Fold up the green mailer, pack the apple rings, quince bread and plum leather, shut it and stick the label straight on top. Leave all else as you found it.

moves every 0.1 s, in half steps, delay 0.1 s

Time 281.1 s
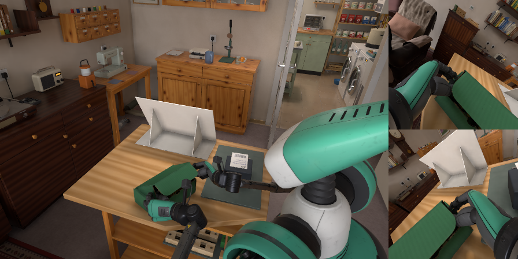C529 R500672464410542512513499599005t516540624i524561627m507559628r490543556l478542551e618680451 L469673427476542587596500527004t517459624i526437628m507442627r490457556l478458550e481668312

L504514507
hold
Li497517495
Rt502518493i497487496m499489495
Rt500506498i499496499m500496499
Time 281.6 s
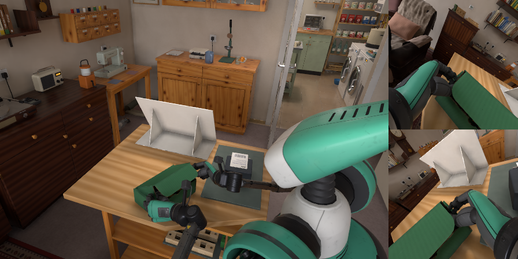C529 R500672464410542512513499599005t517540624i525561627m507558628r490543556l478542551e618680452 L469673427476542587596500526004t517459624i524438627m507442626r490457556l478458550e481668312

Rt500499500i500501500m500501500
Rt500499500i500501500m500501500
Rt500499500i500501500m500502500
Rt499499500i500501500m500503500
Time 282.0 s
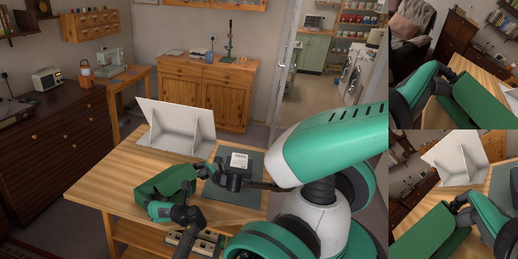C529 R500672463410543510511500599010t517537625i526564628m507559628r490543556l478542551e618680452 L469673426476542587596500526003t518459624i524438628m507442626r490457556l478458550e481668312

Rt499495499i499504499m499507499r500499501l500499501
Rt498488499i499509499m499511498r500498504
Rt498486499i499506498m499510498l500499504
Rt498488499i498502497m499508498r500499507l501499503
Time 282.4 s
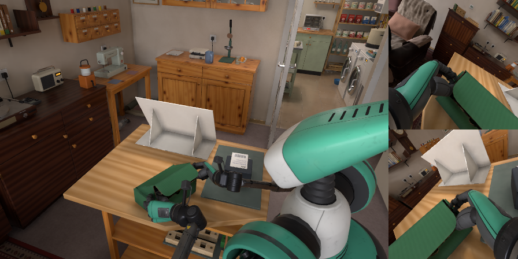C529 R499672463410543509510500600028t515527624i524572626m507568625r490541559l478541552e619680452 L469673427476543587597500526003t518459624i524439627m507442626r490457556l478458550e481668312

Ri499497497l501499506 Lt502476489m498511495
Rt500503500i499497499m499501500r500500505l501499506
Rt501510500i500495500m500498501r500500501l501500503
Rr500500499l500500499
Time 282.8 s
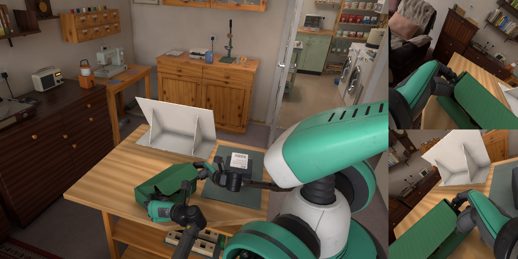C529 R499672463410543509509500600033t514523623i523573624m506569623r490540565l479539559e619680452 L469673427476543587597500526003t518459624i524439627m506443626r490457556l478458550e481668312

Rt501507500i500495500m500498501r500500497
hold
hold
R501506499499498499500t500502500i500495500m499498500l501500499
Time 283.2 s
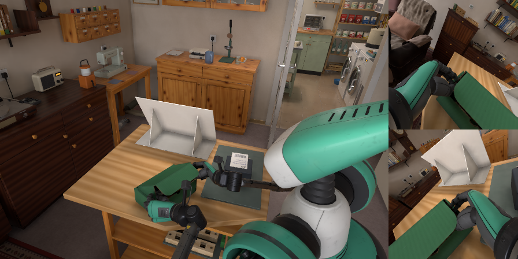C529 R499672463410543509510500600022t515532623i524571625m507567624r490540563l478539557e619680452 L469673427476543587597500526003t518459624i524439627m505443626r490457556l478458550e481668312

R508502500499496499500
R520494502t500502499i500494499m500497500r500501499l500501499
R533486506500492497500t500493501i500498500m500502501r500500502l500500503 Lt502475488m500510496
R552478524500480494500i500499500
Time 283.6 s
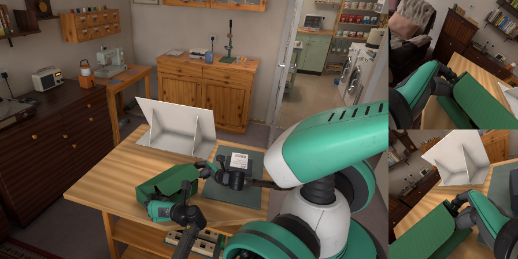C529 R502671464410543507508500600017t515534623i524567625m506565624r490541562l479540556e621679453 L469673427477543587597500526001t517458624i524440627m505443626r490457556l478458550e481668312

R564472540501466490500l500499503e605404555 L503508503
R555460546504456484500t499501500r500500502e601376562
R538448544506452479500t497509499e574368556
R514442529506450476500t499503499
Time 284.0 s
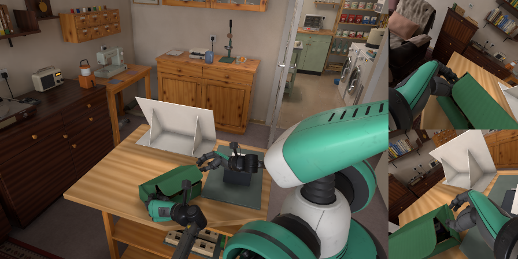C529 R513665470415551486483499599027t515525625i524567625m506567625r490540565l478539559e639663462 L470673427477543587597500525000t518458624i524442627m506444626r490457556l478458550e481668312

R499438521509452476500t500501500
R492438517509454476500
R489442514511458477500
R492456509508468483500
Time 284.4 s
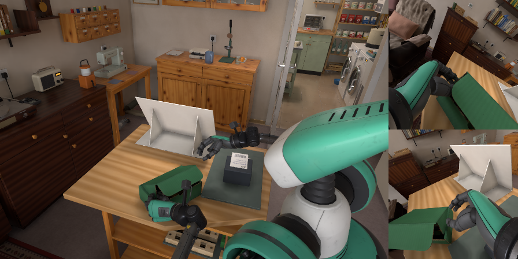C529 R514653473434566465452499588026t515526625i524567625m506567625r490540566l478539560e641646469 L470673427478543587597500525000t518458624i524442627m506444626r490457556l478458550e481668312

R496474504505478489500
R499488501 Lt502476489i498512496m500508497
R499498501500496497500
hold
